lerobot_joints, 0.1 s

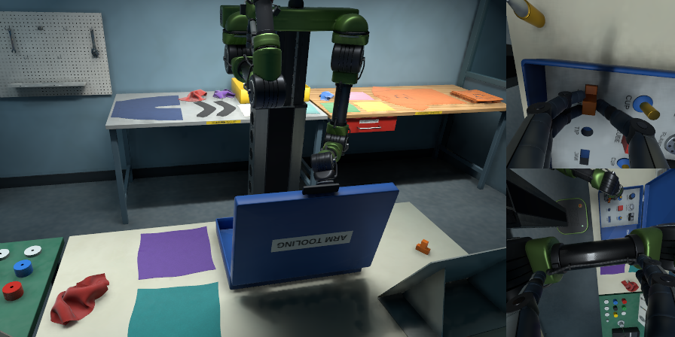R joints -1 80 128 -1 112 1, 264 -216 668, 0 0 -100, 100 0 0, 126, tips 0 -75 146, 12 74 147, -12 74 147. L joints -32 -5 110 -19 -74 -147, 431 34 48, -7 0 -100, 100 1 -7, 13, tips 0 14 145, 12 -16 146, -12 -16 146. Torso joints 658. Base. Camera 1546 -503 864, -87 21 -44, 21 98 3
{"right_j1.pos": -1.2, "right_j2.pos": 79.8, "right_j3.pos": 127.8, "right_j4.pos": -0.8, "right_j5.pos": 112.5, "right_j6.pos": 0.7, "right_grip.pos": 100, "right_thumb_x.pos": 0.0, "right_thumb_y.pos": -74.8, "right_thumb_z.pos": 145.6, "right_index_x.pos": 11.5, "right_index_y.pos": 73.6, "right_index_z.pos": 146.7, "right_middle_x.pos": -11.5, "right_middle_y.pos": 73.6, "right_middle_z.pos": 146.7, "left_j1.pos": -32.4, "left_j2.pos": -4.7, "left_j3.pos": 109.9, "left_j4.pos": -19.2, "left_j5.pos": -74.3, "left_j6.pos": -147.1, "left_grip.pos": 10, "left_thumb_x.pos": 0.0, "left_thumb_y.pos": 14.1, "left_thumb_z.pos": 145.0, "left_index_x.pos": 11.5, "left_index_y.pos": -15.8, "left_index_z.pos": 146.4, "left_middle_x.pos": -11.5, "left_middle_y.pos": -15.9, "left_middle_z.pos": 146.2, "t1.pos": 657.7, "forward.pos": 0.0, "left.pos": 0.0, "turn_left.pos": 0.0}

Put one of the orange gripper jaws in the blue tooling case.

{"right_j1.pos": -1.2, "right_j2.pos": 79.8, "right_j3.pos": 127.8, "right_j4.pos": -0.8, "right_j5.pos": 112.5, "right_j6.pos": 0.7, "right_grip.pos": 100, "right_thumb_x.pos": 0.0, "right_thumb_y.pos": -74.8, "right_thumb_z.pos": 145.6, "right_index_x.pos": 11.5, "right_index_y.pos": 73.6, "right_index_z.pos": 146.8, "right_middle_x.pos": -11.5, "right_middle_y.pos": 73.6, "right_middle_z.pos": 146.8, "left_j1.pos": -32.4, "left_j2.pos": -4.7, "left_j3.pos": 109.9, "left_j4.pos": -19.2, "left_j5.pos": -74.3, "left_j6.pos": -147.1, "left_grip.pos": 10, "left_thumb_x.pos": 0.0, "left_thumb_y.pos": 14.2, "left_thumb_z.pos": 145.0, "left_index_x.pos": 11.5, "left_index_y.pos": -16.9, "left_index_z.pos": 146.9, "left_middle_x.pos": -11.5, "left_middle_y.pos": -16.9, "left_middle_z.pos": 146.8, "t1.pos": 657.7, "forward.pos": 0.0, "left.pos": -0.1, "turn_left.pos": 0.0}
